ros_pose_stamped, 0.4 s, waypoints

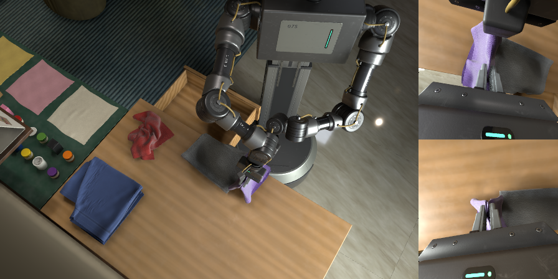R 566 -195 928, 26 -25 -93, -45 -89 11, 9. L 465 -149 927, 44 -34 -83, -48 -87 10, 8. Base. Camera 1165 -241 2482, -45 -6 -89, -9 100 -3
right_pose: {position: {x: 0.5660, y: -0.1953, z: 0.9278}, orientation: {x: 0.958, y: -0.220, z: 0.156, w: 0.094}}
right_gripper: {position: 0.0091}
left_pose: {position: {x: 0.4652, y: -0.1492, z: 0.9265}, orientation: {x: 0.931, y: -0.222, z: 0.264, w: 0.118}}
left_gripper: {position: 0.0076}
base: {forward: 0.0000, left: 0.0000, turn_left: 0.000}

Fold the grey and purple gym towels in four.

right_pose: {position: {x: 0.5481, y: -0.2277, z: 0.9555}, orientation: {x: 0.946, y: -0.244, z: 0.141, w: 0.160}}
right_gripper: {position: 0.0057}
left_pose: {position: {x: 0.4483, y: -0.1791, z: 0.9526}, orientation: {x: 0.918, y: -0.253, z: 0.244, w: 0.185}}
left_gripper: {position: 0.0020}
base: {forward: -0.0001, left: 0.0000, turn_left: 0.000}
